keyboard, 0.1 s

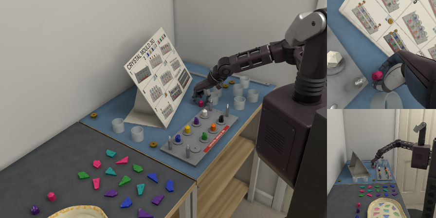R 122 740 1113, 1 100 0, -94 1 33, 17, tips 13 18 104, 13 61 105, 5 36 62, -9 34 55, -18 32 50. Base. Camera 759, -3 57 82, 100 6 0

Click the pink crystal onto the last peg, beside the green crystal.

-
